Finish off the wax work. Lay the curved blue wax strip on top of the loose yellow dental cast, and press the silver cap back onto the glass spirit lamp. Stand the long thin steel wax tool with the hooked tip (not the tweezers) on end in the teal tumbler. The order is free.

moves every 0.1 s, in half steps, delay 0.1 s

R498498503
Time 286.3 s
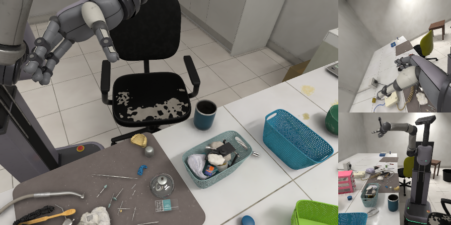C548 R471540307512527404402520494081t513490603i518589604m503590605r489590602e425532386

Rm500499500
Ri498500500m500484499r500491501
Ri496500500m500463488r500464495
Ri496500500m501453468r502446473
Ri497500500m502464463r502456456
Rm501484473r502480460
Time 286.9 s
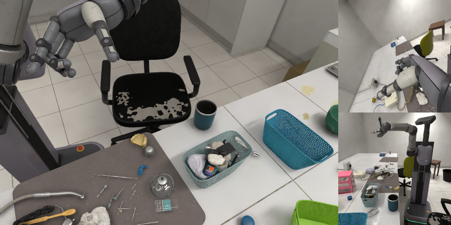C548 R471540307512527404402520494065t513490603i514589604m504545585r490543588e425532386

Rr501497478
Rm500498494
Rt500501500m501499496r500500497
R498504503500498500500t500509501i500492501
R500516509501496503500t500513501i500489501
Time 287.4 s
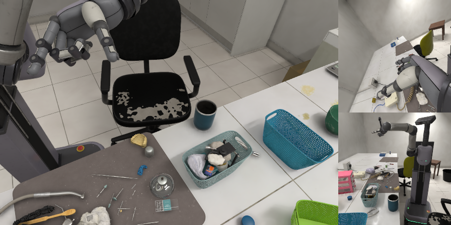C548 R471540307512527404402520494060t513490603i513588604m505536564r492534556e425532386

R501538519504490505500t500515501i500487501
R505562532507482508500t500513500i500487500
R505588544509474512500t500505500i500494500m500500499
R508608552512470516500t501519498i501480498m500500498r500500498e470494534
R509622558514466517500t500502500i500498500m499500500r500500501e470492525
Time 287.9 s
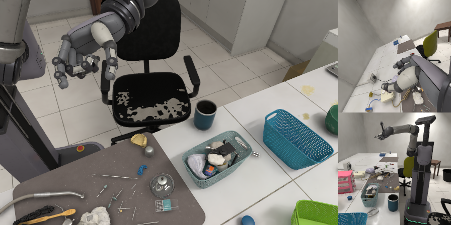C548 R472551312520531407403515484033t513508604i513571605m506536563r491534555e422532390

R511628559515466518500t501517498i501484498m500500499r500500499e476492514
R511630559515464518500t499495501i499506501m500500501r500500501e481490501
R510630560516464520500e489496499
R510630560516464520500
R511628559516464520500t500496500e510504494
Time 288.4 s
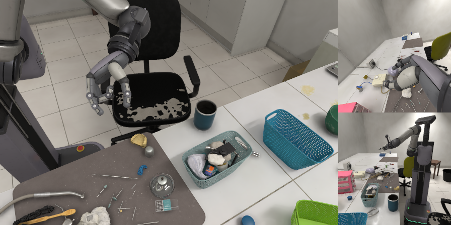C548 R475578324537544418408505461025t512513605i513566606m505536562r491534555e418530393

R511628559515464518500e520506488
R511628559515464518500
R511630559515464518500
R511630559515464518500
R514630558515464518500
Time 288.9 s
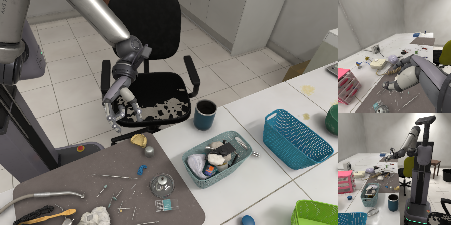C548 R479605336550557434421499439028t513511605i513567606m505536563r491534555e422532393

R514630558515464518500
R512630557516464520500e551548524
R512630557516464520500e556550510
R512628557514464519500e560554503
R514628558515464518500e560562503
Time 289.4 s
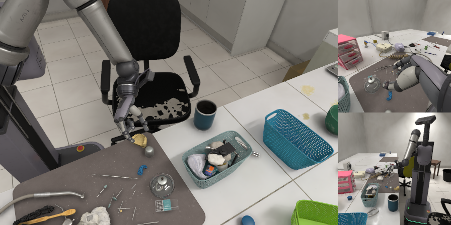C548 R482633348555570455439497421028t513511605i513567606m505536563r491534555e432541396

R514622553515466518500e552566513
R511614550515468515500
R509590542511474513500
R506566531509482509500
R504538518506488506500
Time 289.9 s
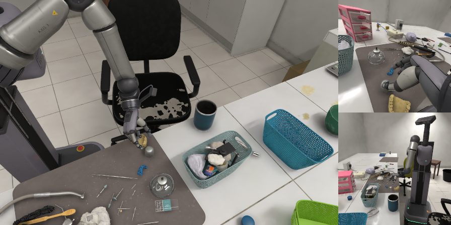C548 R485656359555579474458499409028t513511605i513568606m505536563r491534555e443554399

R500518509
hold
hold
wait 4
R499496502
hold
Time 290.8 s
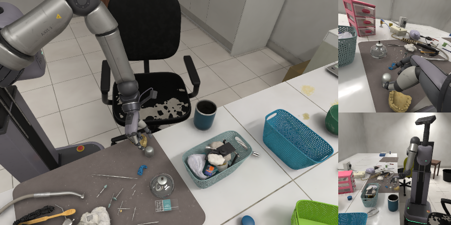C548 R485660360554581478461500408028t513511605i513568606m505536563r491534555e444557399

hold
hold
R501504498
R502514497
R504526493
R507536492
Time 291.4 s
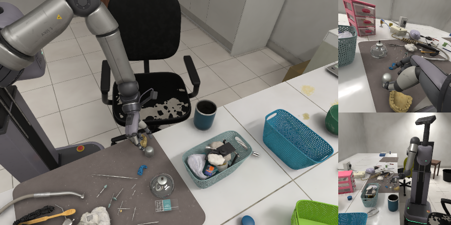C548 R485661360554581478461500408028t513511605i513568606m505536563r491534555e445557399

R506540494
R505538496
R504530497498500499500
R501520498
hold
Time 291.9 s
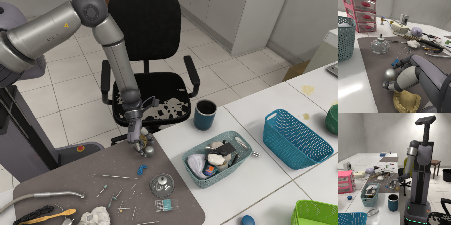C548 R487669359554581477461500408028t513511605i513568606m505536563r491534555e448564400

hold
R499500502
Rt500505500i500495500
Rt500506500
Ri500495500
Rt500505500i500493500
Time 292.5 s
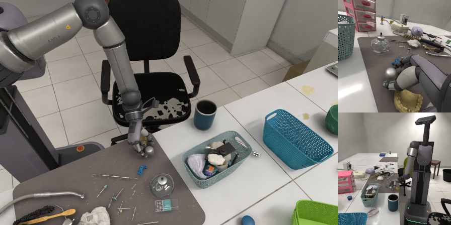C548 R487670359554581477461500408024t513514605i513564606m505536563r491534555e449566400

Rt500505500i500493500
Rt500501499i500497499
Rt501506498i501494498m500500498r500500499
Rm500500497r500500497
Rt501508499i501494499
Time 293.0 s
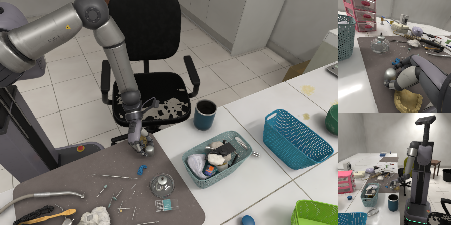C548 R487670359554581477461500408019t513517604i513560605m505536562r491534555e449566400

Rt500507499m500500497
Rm500500497r500500498
Rt500506499r500500498
hold
Rm500501498r500501498
hold
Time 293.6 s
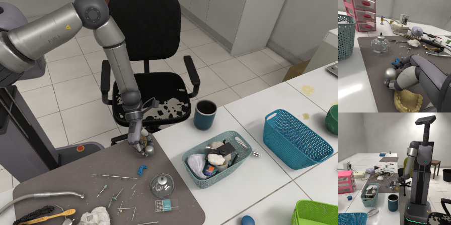C548 R487670359554581477461500408019t513517604i513561605m505537556r491534550e449566400

R497496501
R497490501
R498480499
R499464497500498500500
R503444490501494503500
R508424482500490504500e472432480
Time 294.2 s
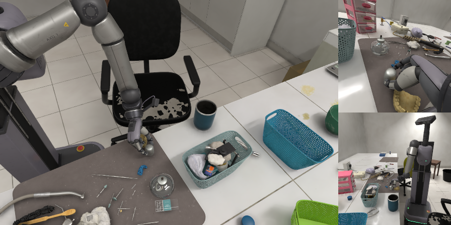C548 R487666358554581477462500408019t513517604i513561605m505537556r491535549e448564399

R512408470501484507500e465422472
R516400459500480509500
R520406447501474510500
R525424438500468512500
R529448431502464513500
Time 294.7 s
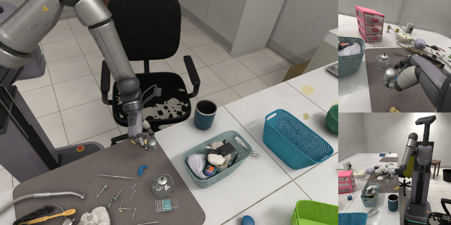C548 R490648351552584485474499403019t513517604i513561605m505537556r491535549e441549393

R532470426501460514500
R535488421501458514500
R534500418500458516500
R532510422500460516500
R527514430499464513500
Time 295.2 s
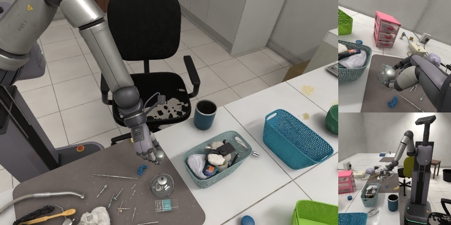C548 R497644336545589500502499400019t513517604i513561605m505537556r491535549e440544382

R521516445500470512500
R515514460501478507500
R508508477500486504500
R504502489
hold
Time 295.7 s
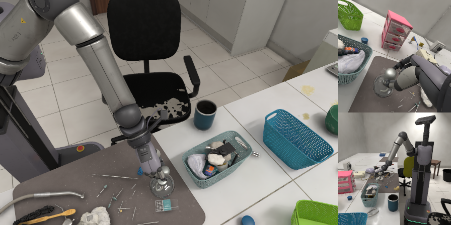C548 R500647326538592508520500402019t513517604i513561605m505537556r491535549e443546368

hold
hold
R501506498500502509500t501508499i500492498
R504514497499502518500t501512498i501487497
R506520497498502524500t502515497i502485496m500500498r500501499
R510520506497498521500r500501498
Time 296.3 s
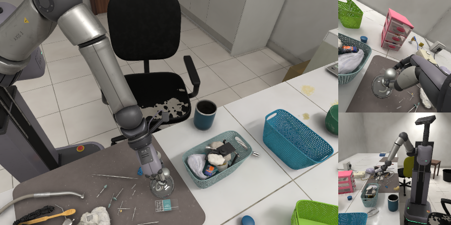C548 R500648325534594507520501402019t513517604i512560605m505537556r491535549e445548372

R509516512
R506514510t501515497m500500499
R501512503
R496508500
R493506501
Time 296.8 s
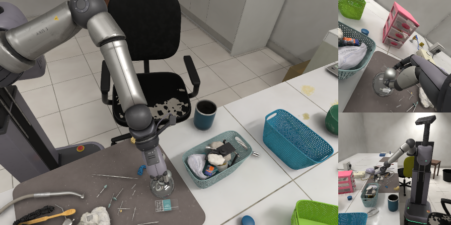C548 R502652326525596507521502402018t513518604i513560605m506537553r491536548e450561390

R489502499
R486504492500502496500
R487502495501502489500
R489500499503500481500
R489500503506498473500
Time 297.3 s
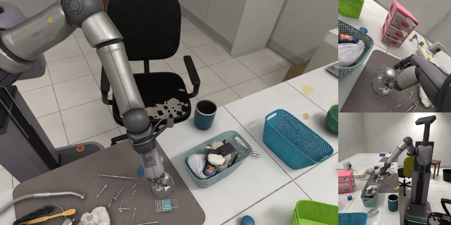C548 R500654325527596507520501402018t514518604i513560605m506537553r491536547e449556380

R493500505506498469500
R493500505508498465500
R493502505507500467500
R492504502508500470500
R492506502507500474500
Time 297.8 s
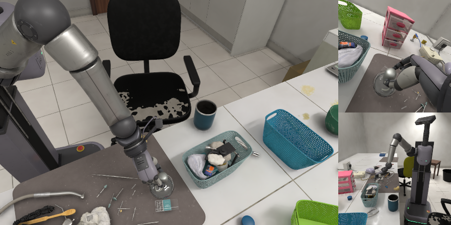C548 R499654325546588510520501402018t513518604i513560605m506537553r491536547e441549350

R495506502505498478500
hold
hold
R499500502
hold
